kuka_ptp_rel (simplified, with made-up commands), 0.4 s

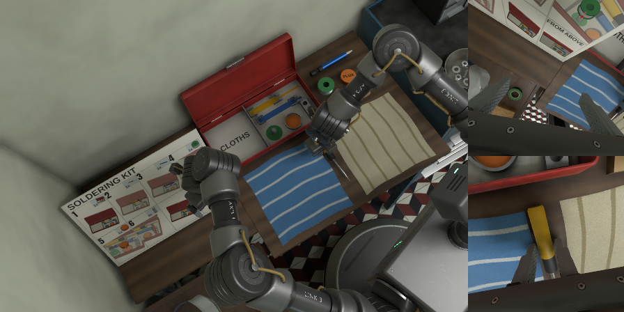R joints 116 2 -124 107 -57 19 26, 464 -79 19, -3 -10 -99, -27 -96 10, 29. L joints 134 23 -131 85 -74 42 143, 568 280 224, 0 0 -100, 0 -100 0, 110. Torso joints 656. Base. Camera 205 370 1428, 31 -16 -94, -74 -66 -13

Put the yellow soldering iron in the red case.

R: PTP_REL {A1 -0.02, A2 -0.02, A3 0.00, A4 -0.13, A5 -0.03, A6 0.09, A7 -0.08}
R: GRIP(13.0)
